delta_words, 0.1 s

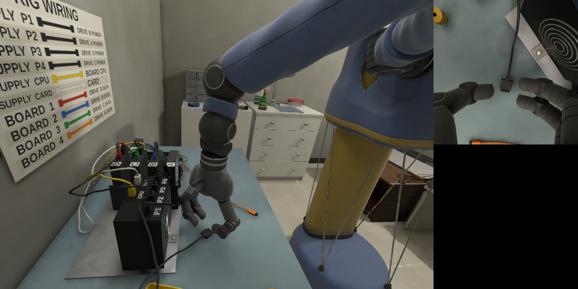R 2 394 369, -3 100 -5, -81 0 59, 34, tips 0 -29 159, 15 27 160, -15 28 160. Base. Camera 1231, 3 41 91, 100 -7 0

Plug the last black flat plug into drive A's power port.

R left 3 down 15 near 2 tipaway 0 open 1t500500500i500501500m500500501 B500500500
